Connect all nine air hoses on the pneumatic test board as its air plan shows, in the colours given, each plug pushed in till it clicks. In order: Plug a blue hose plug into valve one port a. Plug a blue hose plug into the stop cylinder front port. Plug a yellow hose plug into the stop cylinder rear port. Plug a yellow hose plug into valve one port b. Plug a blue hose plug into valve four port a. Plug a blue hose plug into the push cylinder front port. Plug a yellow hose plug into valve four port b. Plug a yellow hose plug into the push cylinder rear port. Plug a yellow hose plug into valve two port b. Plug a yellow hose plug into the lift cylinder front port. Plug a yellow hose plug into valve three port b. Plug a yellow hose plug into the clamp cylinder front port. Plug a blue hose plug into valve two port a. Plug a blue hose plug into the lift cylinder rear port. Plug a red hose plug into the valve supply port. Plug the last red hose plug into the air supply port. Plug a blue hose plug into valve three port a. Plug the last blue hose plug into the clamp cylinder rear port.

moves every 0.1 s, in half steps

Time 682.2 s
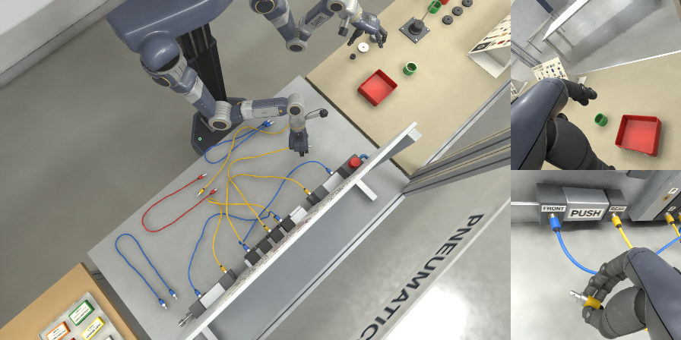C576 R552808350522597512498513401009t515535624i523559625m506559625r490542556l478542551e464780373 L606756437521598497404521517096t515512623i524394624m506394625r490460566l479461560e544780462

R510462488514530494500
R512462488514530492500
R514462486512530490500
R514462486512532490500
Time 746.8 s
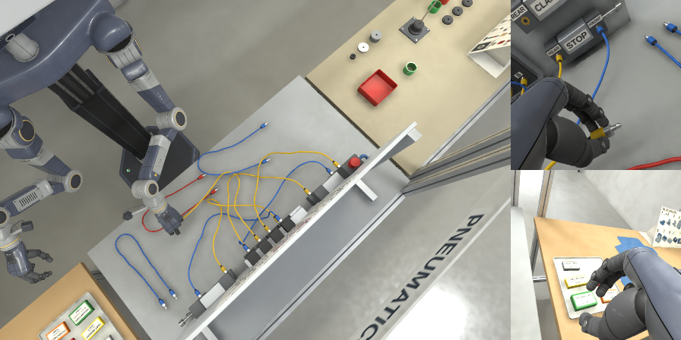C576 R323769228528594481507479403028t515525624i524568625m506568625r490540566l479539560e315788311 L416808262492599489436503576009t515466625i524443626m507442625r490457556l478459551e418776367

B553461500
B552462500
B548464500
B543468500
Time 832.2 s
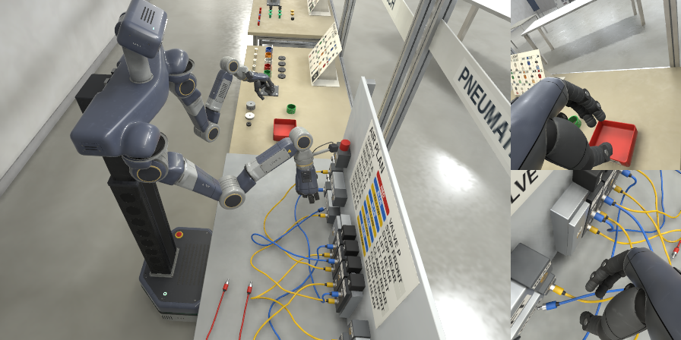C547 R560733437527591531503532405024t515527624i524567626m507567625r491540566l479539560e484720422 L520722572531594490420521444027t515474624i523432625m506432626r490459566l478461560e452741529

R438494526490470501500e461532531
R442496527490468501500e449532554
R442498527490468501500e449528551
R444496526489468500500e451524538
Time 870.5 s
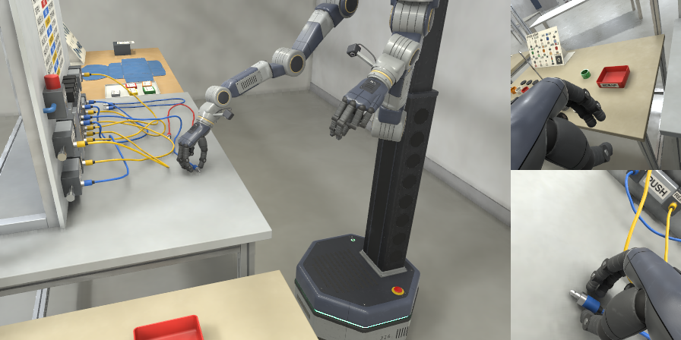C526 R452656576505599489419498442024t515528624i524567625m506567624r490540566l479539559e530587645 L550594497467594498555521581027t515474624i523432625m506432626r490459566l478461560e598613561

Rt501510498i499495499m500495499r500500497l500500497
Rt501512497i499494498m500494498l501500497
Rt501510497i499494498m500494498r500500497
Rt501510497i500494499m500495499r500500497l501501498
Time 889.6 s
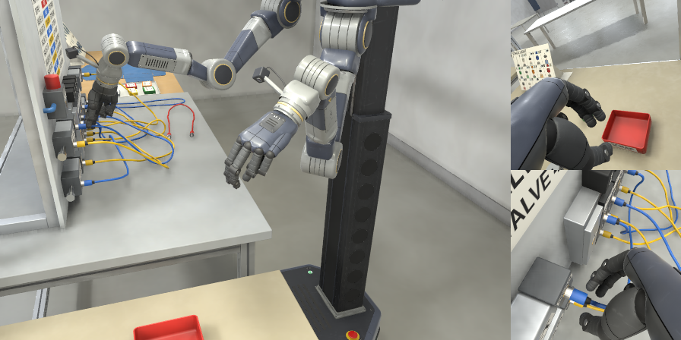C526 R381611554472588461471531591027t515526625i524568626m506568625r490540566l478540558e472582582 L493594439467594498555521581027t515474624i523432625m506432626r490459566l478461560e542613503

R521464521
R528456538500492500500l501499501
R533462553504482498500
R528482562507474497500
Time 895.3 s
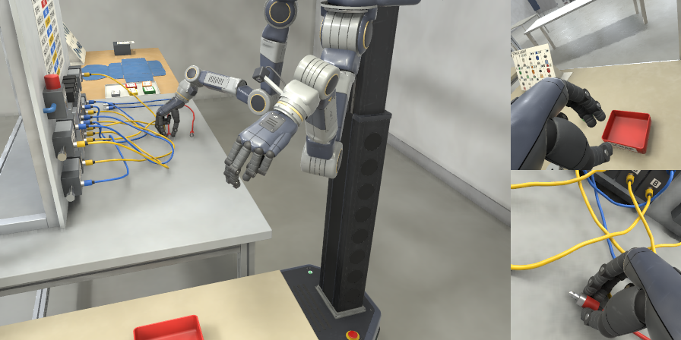C526 R419656644500599486403497475012t515532625i524559626m506560625r490540566l479539559e508616622 L493594439467594498555521581027t515474624i523432625m506432626r490459566l478461560e542613503

R502494504t500507498i499494498m500498499
R501480506t501517495i498490497m499493497r500500498l500500498
R499456512t503527490i497486495m499490494r500500497
R499434516t504529489i497484494m499488494l501500497
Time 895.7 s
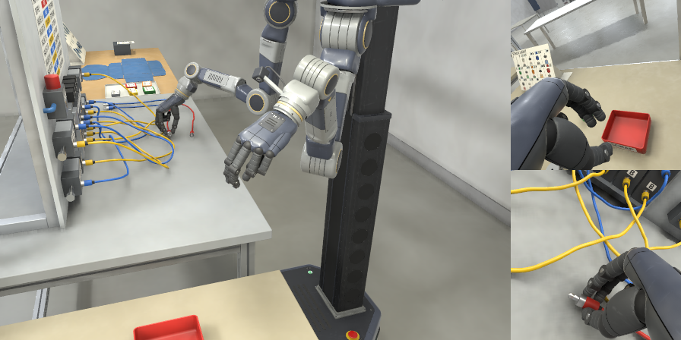C526 R419651645500599486403497475009t514533625i524557626m506558625r490540564l479539558e507615622 L493594439467594498555521581027t515474624i523432625m506432626r490459566l478461560e542613503

R498440514r500500497
R501470506t504528489i497485494r500500497l501501498
Rl500500498
Rr500500497l500500498
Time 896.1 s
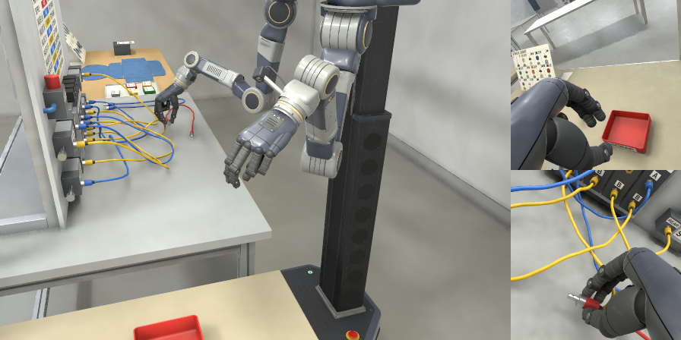C526 R418643647500599486403497475009t514533625i525556626m506558625r490540561l479540555e504615623 L493594439467594498555521581027t515474624i523432625m506432626r490459566l478461560e542613503

hold
R497482495497506499500r500501497l500501498
R491450484497514497500
R486424474498522496500
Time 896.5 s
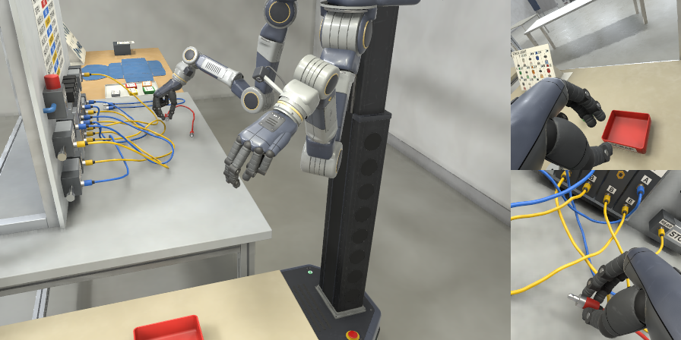C526 R417636645501599484402498483009t514533625i525556626m506558625r491541558l479540553e503614623 L493594439467594498555521581027t515474624i523432625m506432626r490459566l478461560e542613503

R483412468496526495500r499501498l500501498
R481414463496528495500
R477422460496530495500
R475438454493532494500r500502499l500501499
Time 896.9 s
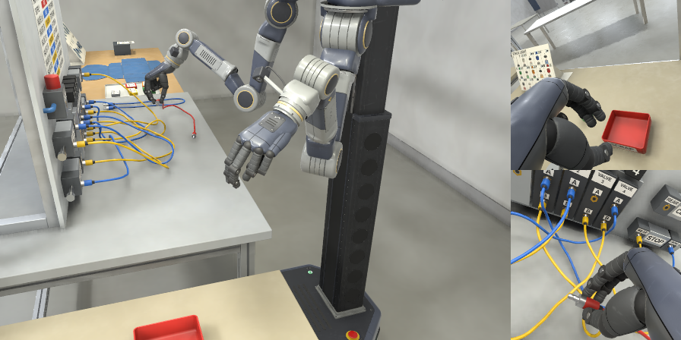C526 R413621637500598482400501502009t514533625i525556626m506558625r490541556l478541551e496613621 L493594439467594498555521581027t515474624i523432625m506432626r490459566l478461560e542613503

R473454451491534495500
R471470447494534496500
R470486445494534496500
R468494444492534497500
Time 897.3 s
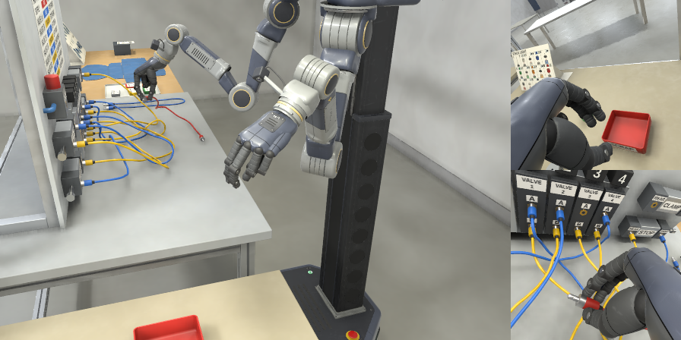C526 R405614624498597476405506530009t513533625i525556626m506558625r490543556l478542551e491610617 L493594439467594498555521581027t515474624i523432625m506432626r490459566l478461560e542613503

R469498446492534497500
R470498445493534499500
R470500444493534499500
R470500444493534499500
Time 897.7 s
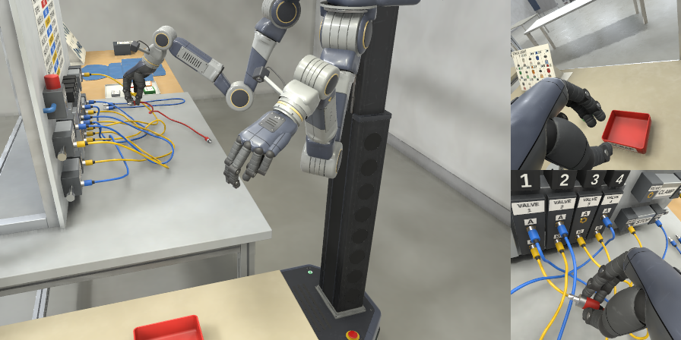C526 R398614613493596472414509551009t513533625i525556626m506558625r490543556l478542551e488608612 L493594439467594498555521581027t515474624i523432625m506432626r490459566l478461560e542613503

R470498445493534499500
R471500447492534502500
R472502449492534502500
R475504450492534502500
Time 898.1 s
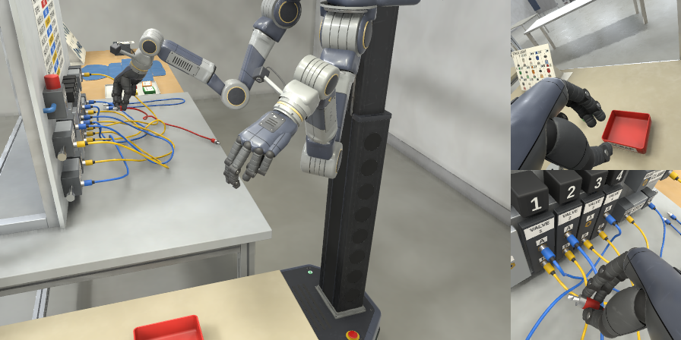C526 R390614599485594469432513572009t513533625i525556626m506558625r490543556l478542551e484605605 L493594439467594498555521581027t515474624i523432625m506432626r490459566l478461560e542613503

R476506452492534502500
R477512455492534502500
R479516459493534503500
R474526463493534503500
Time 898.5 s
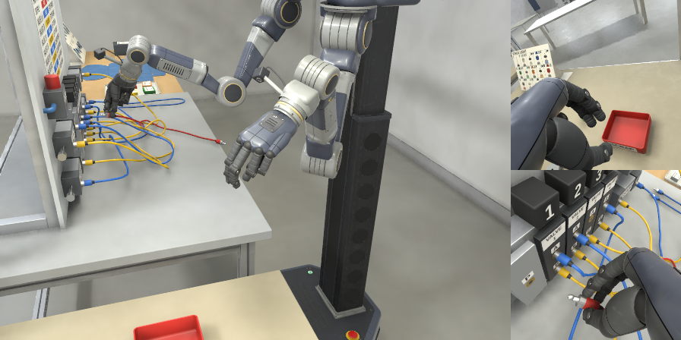C526 R385617589475592469453516587009t513533625i525556626m506558625r490543556l478542551e480601599 L493594439467594498555521581027t515474624i523432625m506432626r490459566l478461560e542613503

R470540468493534503500
R469546475495528503500
R473544484496518502500
R481532493496510502500
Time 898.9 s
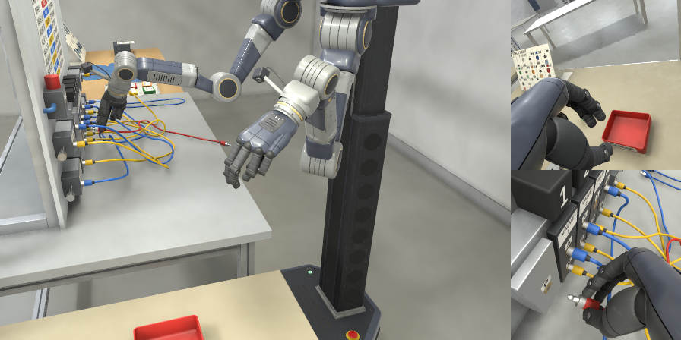C526 R378627584469591471468519593009t513533625i525556626m506558625r490543556l478542551e476596595 L493594439467594498555521581027t515474624i523432625m506432626r490459566l478461560e542613503

R494514501
hold
hold
hold
hold
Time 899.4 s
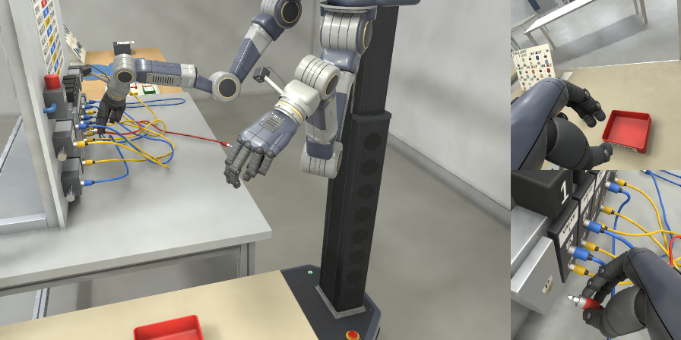C526 R377628584468590471469519593009t513533625i525556626m506558625r490543556l478542551e476596595 L493594439467594498555521581027t515474624i523432625m506432626r490459566l478461560e542613503

hold
hold
Rt506528489m499487494
R494498501501500497500
R479500497503500492500
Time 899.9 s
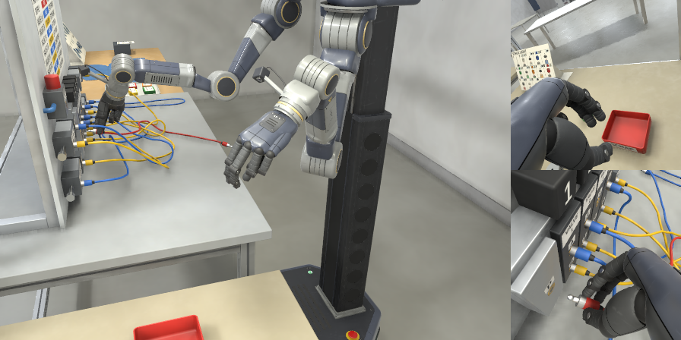C526 R376628584470591471469519593009t513533625i525556626m506558625r490543556l478542551e475595595 L494594439467594498555521581027t515474624i523432625m506432626r490459566l478461560e542613503

R472498495502500490500
R476498496
R483498497
R488496499
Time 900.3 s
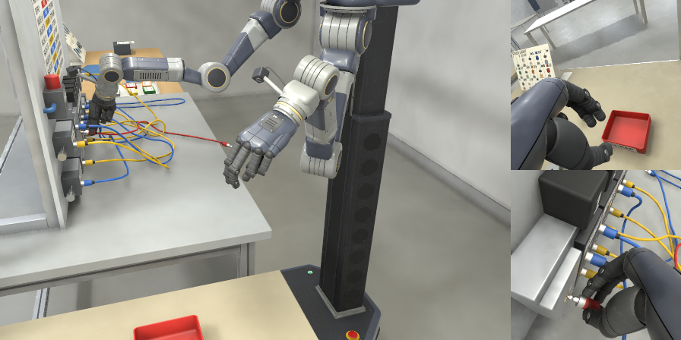C526 R370628583473592472470520593009t513533625i525556626m506558625r490543556l478542551e468588594 L493594439467594498555521581027t515474624i523432625m506432626r490459566l478461560e542613503

R494496501
R498498501
hold
hold
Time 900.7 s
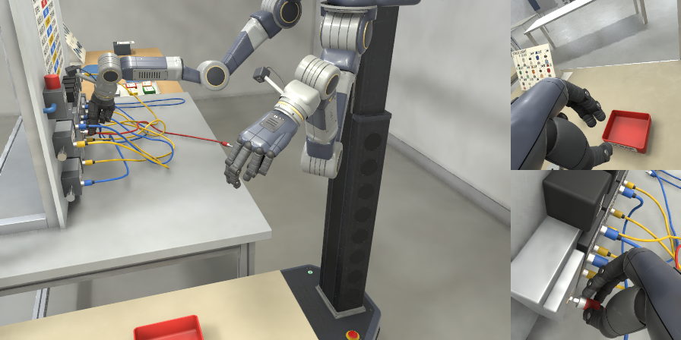C526 R370628583473592472470520593009t512533625i525555626m506558625r490543556l478542551e467586594 L494594439467594498555521581027t515474624i523432625m506432626r490459566l478461560e542613503

R500496500t508529489i496487495
R500492500
R499490498
R499490498
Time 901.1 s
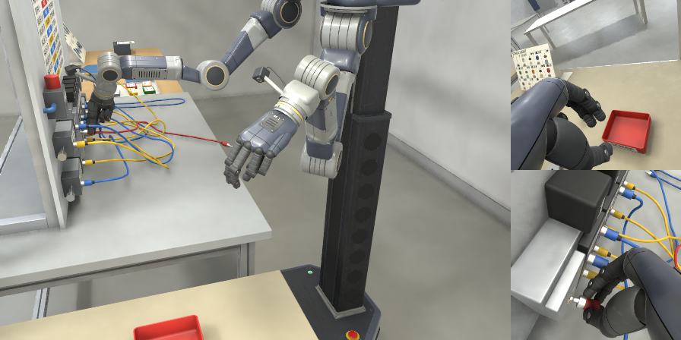C526 R370627582473592472470520593009t513533625i523556626m506558625r490543556l478542551e467586594 L493594439467594498555521581027t515474624i523432625m506432626r490459566l478461560e542613503

R499490498
R497490497
R489490496
R484492494
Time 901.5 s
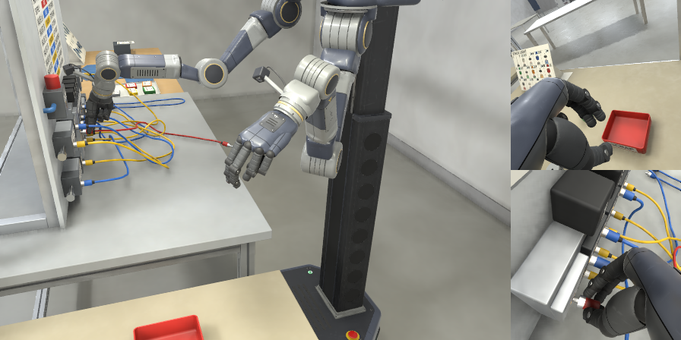C526 R369626582474592472470520593008t513534625i523556626m506558625r490543556l478542551e466585593 L494594439467594498555521581027t515474624i523432625m506432626r490459566l478461560e542613503

hold
hold
R492496497499498503500
hold
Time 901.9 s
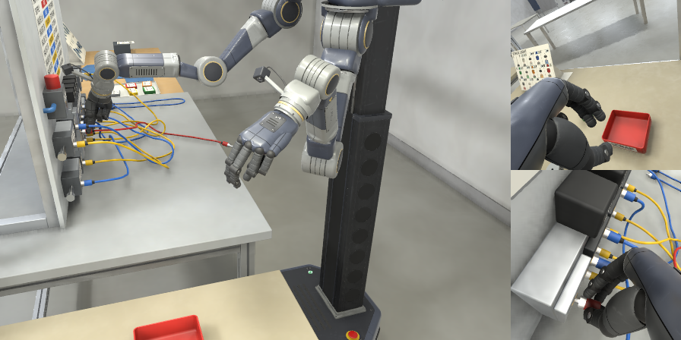C526 R369626582474593472470519593008t512534625i523556626m505558625r490543556l478542551e465583593 L494594439467594498555521581027t515474624i523432625m506432626r490459566l478461560e542613503

hold
R498498501t506521493i499489496m500490495
R503500503t502507498i500496499m500496499
R511502504500502504500t500499500i500501500m500501500
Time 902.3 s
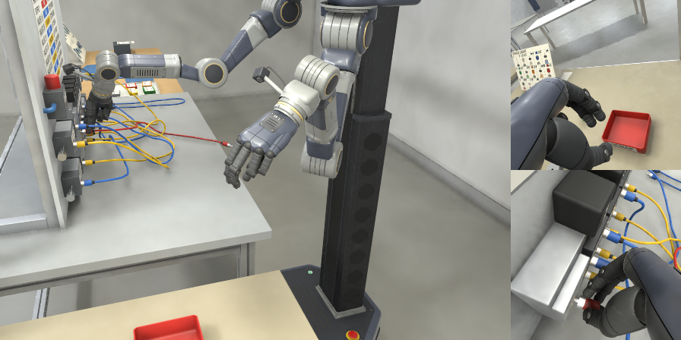C526 R369626582473592472470519593010t513533625i524556626m506558626r490543556l478542551e466584593 L493594439467594498555521581027t515474624i523432625m506432626r490459566l478461560e542613503

R518504505499502507500t499498500i499502500m500502500
R525508506498502505500t499498500i500504500m500504500
R528508507498502505500t499497500i500504500m500504500
R518502505498502505500t501493499i500512500m500507500r500498504l500498503
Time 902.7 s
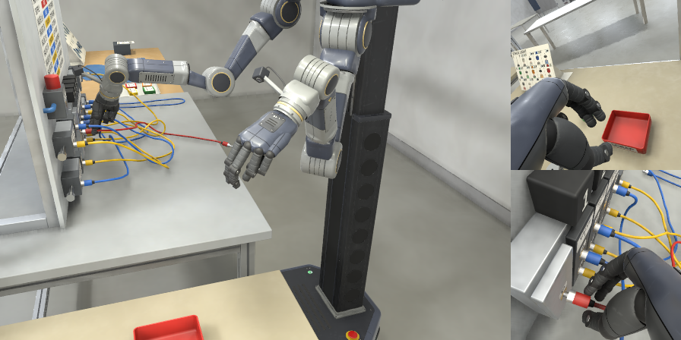C526 R373628583468590472470519594017t512529625i523561626m506563626r490543556l478542551e472591594 L493594439467594498555521581027t515474624i523432625m506432626r490459566l478461560e542613503

Rt502496499i500508499m500505500r500499504l500499503
Ri500505499r500498507l501498506
Ri500500499r500500504l501499503
Rt501501500i500499500l501498504
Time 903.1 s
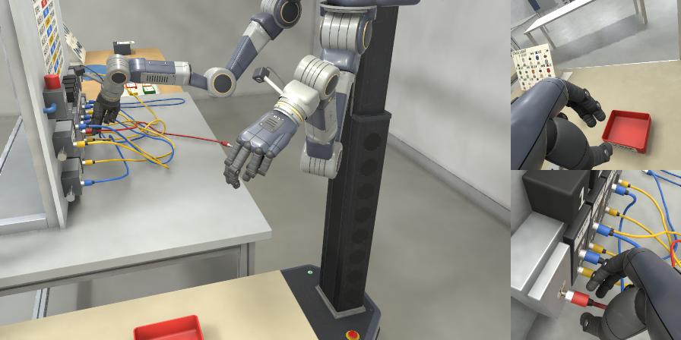C526 R373628583468590472471519594026t514526624i523568625m506567626r490541562l479540556e472592594 L493594439467594498555521581027t515474624i523432625m506432626r490459566l478461560e542613503

Rm501500500r500500502
Rl500499502
R502498504r500500502l500500502
Rr500500502
hold
R503500503r500499501
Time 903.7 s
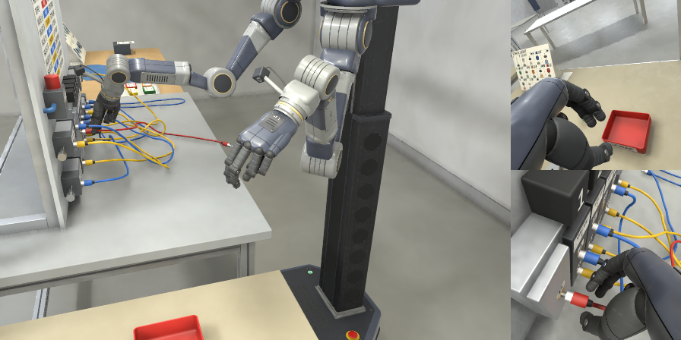C526 R373628583468590472471519594025t515527624i523567626m507567626r490541565l479539559e472592594 L493594439467594498555521581027t515474624i523432625m506432626r490459566l478461560e542613503

hold
Rt500504501i500494500m500494500
R501498502
Rt500505500i500494500m500494500
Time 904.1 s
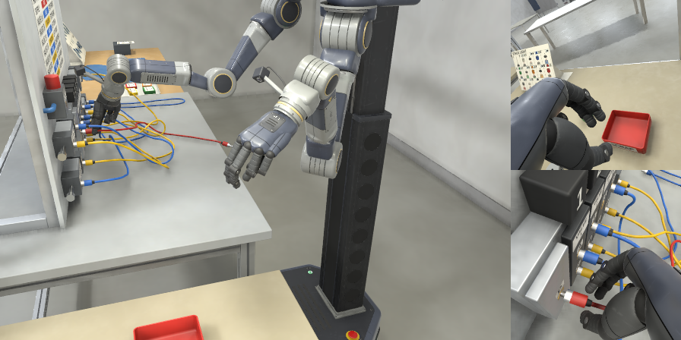C526 R373628583468590471471519594018t515529625i523563626m507563626r490540566l479539559e473592594 L493594439467594498555521581027t515474624i523432625m506432626r490459566l478461560e542613503

R501498502t500506500i500494500m500494500
Rt500506500i500494500m500494500
Rt500506500i500494500m500494500
Rt500500499i500498499m500494499
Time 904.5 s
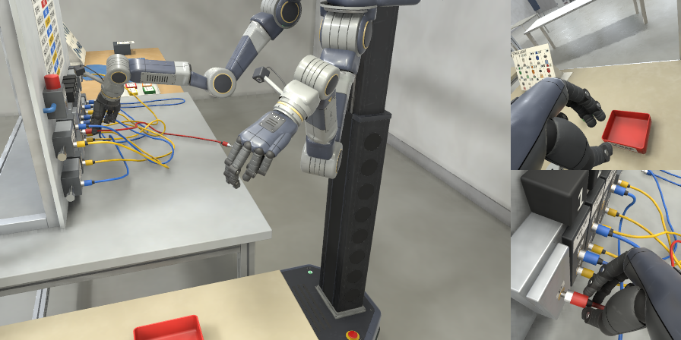C526 R373628583468590472471519594008t514534625i524558626m507556626r490540566l479539559e472592594 L493594439467594498555521581027t515474624i523432625m506432626r490459566l478461560e542613503

Rt501508497i499495498m499497498
Rt503522493i498488496m499492496r500500498l500501498
Rt504533487i497483494m498487493r500500497l501500497
Rt505532486i496483493m499487493l501501497
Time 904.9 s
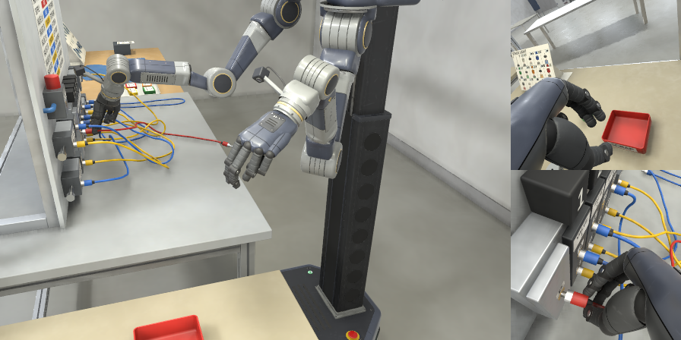C526 R373628583468590472471519594004t514536624i524557626m506553625r490540565l478539558e472592594 L493594439467594498555521581027t515474624i523432625m506432626r490459566l478461560e542613503

Rt504523491i497487495m501491495r500500497l501501497
Rr500500497
Rt503517494i499490496m499494497l500500498
Rr500500497l500500498
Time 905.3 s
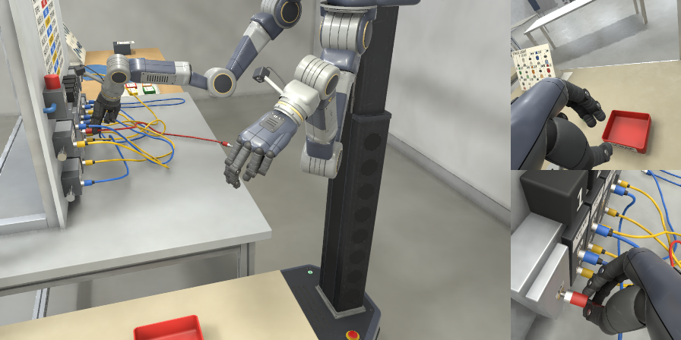C526 R373628583468590472471519594003t514536625i525557626m507553625r490540561l479540555e472592594 L493594439467594498555521581027t515474624i523432625m506432626r490459566l478461560e542613503

Rl500500498
Rr500501497l500501498
hold
R501500502
Rm500493497r499501499l500501499
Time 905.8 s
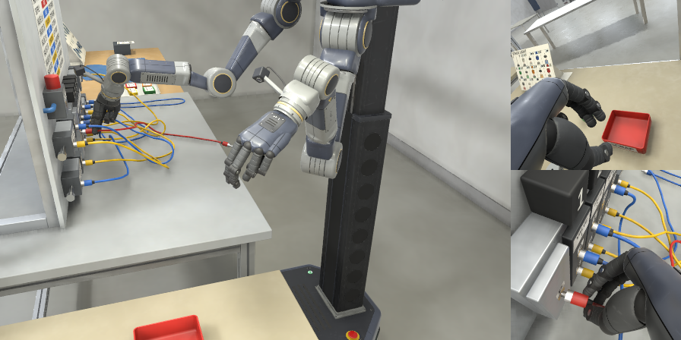C526 R373628583468590472471519594003t514536625i524557626m505553625r490541557l479541552e472592594 L493594439467594498555521581027t515474624i523432625m506432626r490459566l478461560e542613503

hold
hold
R497496499r500501499l500500499
R495492498
R489492496t503519493i497489496r500501499
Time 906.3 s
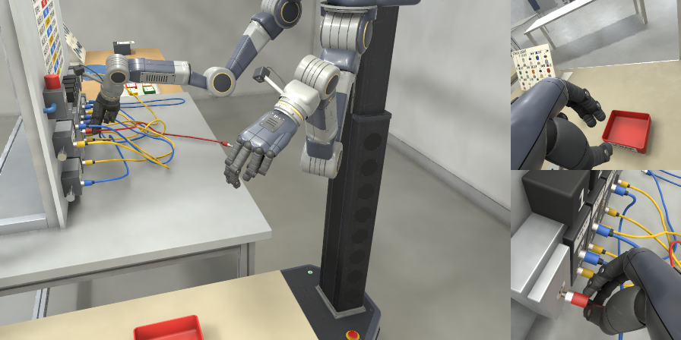C526 R373627583468590472471519594003t513536625i524557626m506553625r490542556l478542551e472591594 L494594439467594498555521581027t515474624i523432625m506432626r490459566l478461560e542613503

R482496495t504522492i497487496m500491496
R476496491t505525490i497485495m500490495
R473494490t506528488i497484494m499489494
R477494493t507531486i497483492m498488493
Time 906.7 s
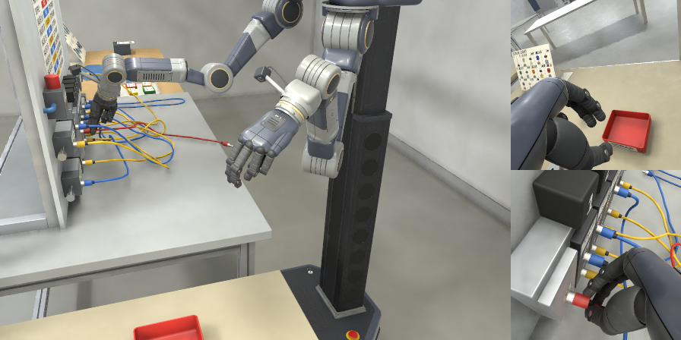C526 R371627582469591472471519594003t512536624i524556626m507552624r490543556l478542551e469588594 L494594439467594498555521581027t515474624i523432625m506432626r490459566l478461560e542613503

R482494495t508534484i496481492m498486493
hold
R485494496m502487493
R487494495
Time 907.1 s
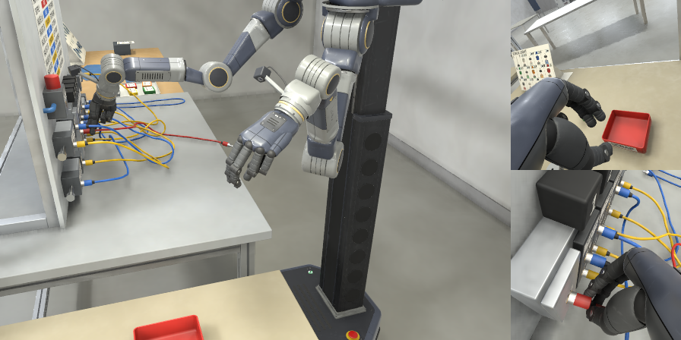C526 R371627582469591472471519594002t510537624i522556626m506552625r490543556l478542551e469588594 L494594439467594498555521581027t515474624i523432625m506432626r490459566l478461560e542613503

R495494498
R503496501
R508496503
R512496503
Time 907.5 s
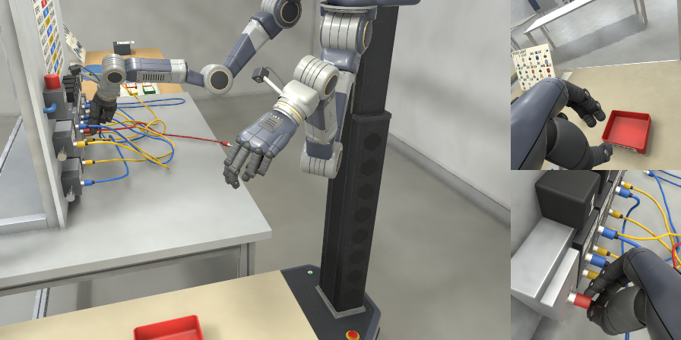C526 R371627582468590472471519594001t509537624i522557627m503551624r490543556l478542551e470590594 L493594439467594498555521581027t515474624i523432625m506432626r490459566l478461560e541613503

hold
hold
Rt509532485i498481492
Rt508523490i499487494m502493495r500499502l500499501
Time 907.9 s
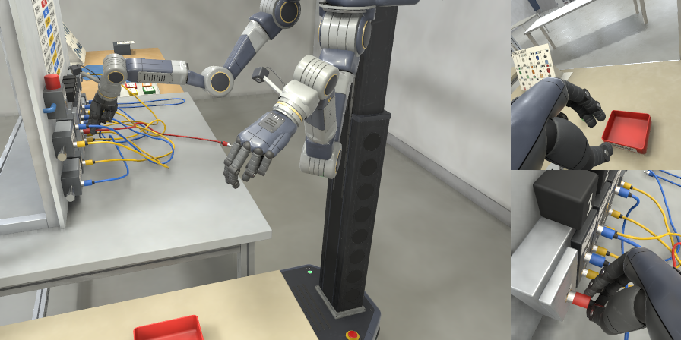C526 R371627582467590471471519594001t510538624i523557627m503551624r490543556l478542551e471591594 L493594439467594498555521581027t515474624i523432625m506432626r490459566l478461560e542613503

Rt506503498i501502499m503506500r500498506l501498505
Rt504490500i500509499m501516501l501498508
Rt504487501i500508499m501516501
Rt502486501i499509499m501513501r500500502
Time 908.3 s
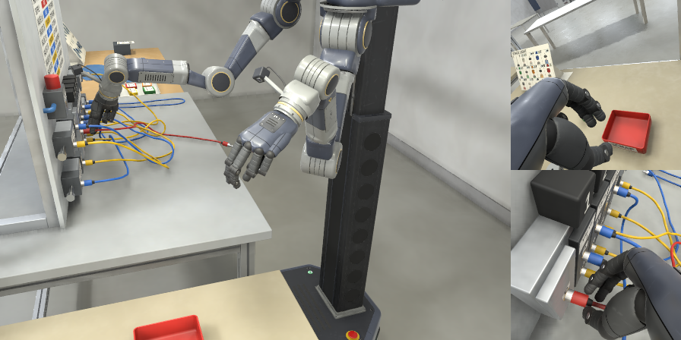C526 R372627582467590472471519594018t515531624i524564626m505564625r490541562l479539558e471591594 L494594439467594498555521581027t515474624i523432625m506432626r490459566l478461560e542613503

Rt500493501i499504500m501504501r500500502l500500502
Rt500499500r500500502
R503496503m500499500r500500502
R514476511r500500502
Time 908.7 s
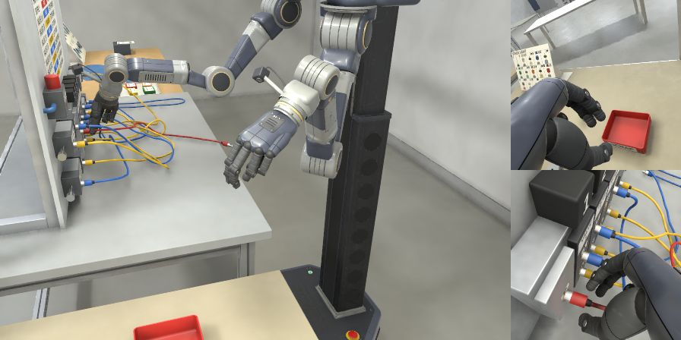C526 R372627582468590472471519594028t515525624i523568626m506568626r490541564l478539559e471591594 L493594439467594498555521581027t515474624i523432625m506432626r490459566l478461560e542613503

R526454519500498500500r500500502e513510494
R537434527502492499500
R544422533505486496500
R542424534506476495500
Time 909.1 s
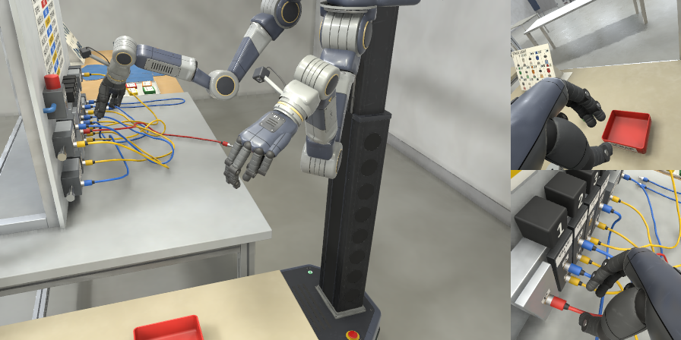C526 R379613587470591471466518592027t515525624i523568626m506568625r490541566l478539560e475594594 L493594439467594498555521581027t515474624i523432625m506432626r490459566l478461560e542613503

R537434532508468494500
R529458530510466493500
R524480529511466495500
R521492528509466496500
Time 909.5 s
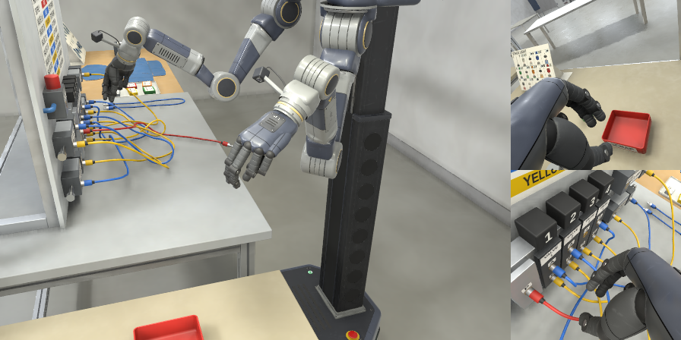C526 R386604593481594472444513582027t515525624i523568626m506568625r490541566l478539560e476596597 L493594439467594498555521581027t515474624i523432625m506432626r490459566l478461560e542613503

R520496528507466497500
R520498528508464498500
R521500528510464498500
R521500526510466498500
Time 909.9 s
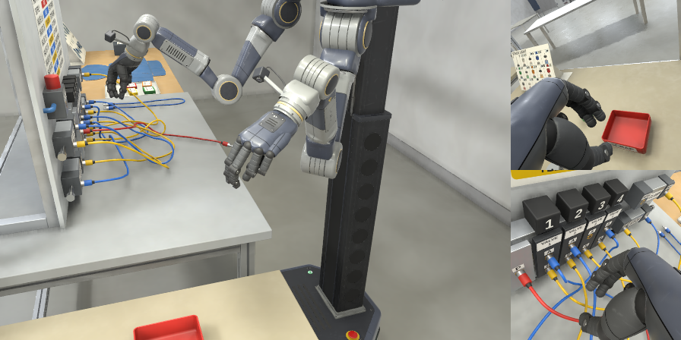C526 R391604599490596474425510565027t515525624i523568626m506568625r490541566l478539560e478600602 L493594439467594498555521581027t515474624i523432625m506432626r490459566l478461560e542613503

R521498526511466499500
R521498526511466499500
R521500528509466500500
R521500528509466500500
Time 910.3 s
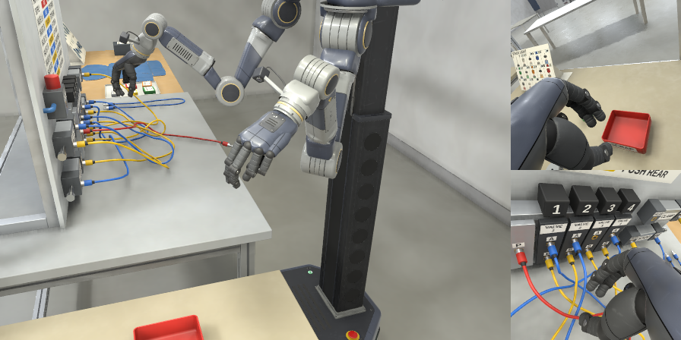C526 R395604604496598480412506547027t515525624i523568626m506568625r490541566l478539560e480603607 L493594439467594498555521581027t515474624i523432625m506432626r490459566l478461560e542613503

R523498527510466502500
R522498525510466502500
R522500525510466502500
R523500527508466503500
